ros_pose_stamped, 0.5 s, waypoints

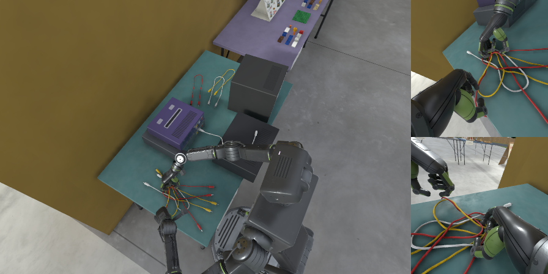R 539 70 -1, -35 32 -88, 68 73 0, 19, tips 17 23 106, 17 70 108, 7 43 73, -10 40 65, -21 39 59. L 457 205 32, -8 -12 -99, -94 33 4, 11, tips 18 -29 107, 17 -65 108, 6 -44 74, -10 -40 66, -22 -39 59. Base. Camera 126 371 1391, 26 -44 -86, -86 -51 0
right_pose: {position: {x: 0.5387, y: 0.0705, z: -0.0009}, orientation: {x: -0.355, y: -0.902, z: -0.088, w: 0.227}}
right_gripper: {position: 0.0186}
right_thumb: {thumb_x: 0.0174, thumb_y: 0.0230, thumb_z: 0.1060}
right_index: {index_x: 0.0174, index_y: 0.0697, index_z: 0.1078}
right_middle: {middle_x: 0.0066, middle_y: 0.0434, middle_z: 0.0730}
right_ring: {ring_x: -0.0096, ring_y: 0.0404, ring_z: 0.0646}
right_little: {little_x: -0.0214, little_y: 0.0394, little_z: 0.0585}
left_pose: {position: {x: 0.4566, y: 0.2048, z: 0.0325}, orientation: {x: 0.579, y: -0.812, z: 0.027, w: 0.068}}
left_gripper: {position: 0.0108}
left_thumb: {thumb_x: 0.0176, thumb_y: -0.0288, thumb_z: 0.1067}
left_index: {index_x: 0.0174, index_y: -0.0654, index_z: 0.1080}
left_middle: {middle_x: 0.0063, middle_y: -0.0438, middle_z: 0.0744}
left_ring: {ring_x: -0.0096, ring_y: -0.0400, ring_z: 0.0659}
left_little: {little_x: -0.0215, little_y: -0.0388, little_z: 0.0593}
base: {forward: 0.0000, left: 0.0000, turn_left: 0.000}

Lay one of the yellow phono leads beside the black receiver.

right_pose: {position: {x: 0.5381, y: 0.0703, z: -0.0022}, orientation: {x: -0.355, y: -0.902, z: -0.089, w: 0.227}}
right_gripper: {position: 0.0194}
right_thumb: {thumb_x: 0.0169, thumb_y: 0.0224, thumb_z: 0.1063}
right_index: {index_x: 0.0172, index_y: 0.0693, index_z: 0.1074}
right_middle: {middle_x: 0.0066, middle_y: 0.0435, middle_z: 0.0724}
right_ring: {ring_x: -0.0097, ring_y: 0.0404, ring_z: 0.0647}
right_little: {little_x: -0.0212, little_y: 0.0395, little_z: 0.0583}
left_pose: {position: {x: 0.4446, y: 0.1819, z: 0.0228}, orientation: {x: 0.579, y: -0.812, z: 0.027, w: 0.068}}
left_gripper: {position: 0.0112}
left_index: {index_x: 0.0176, index_y: -0.0654, index_z: 0.1078}
left_middle: {middle_x: 0.0063, middle_y: -0.0439, middle_z: 0.0742}
left_ring: {ring_x: -0.0097, ring_y: -0.0399, ring_z: 0.0659}
left_little: {little_x: -0.0211, little_y: -0.0390, little_z: 0.0591}
base: {forward: 0.0001, left: 0.0000, turn_left: 0.000}
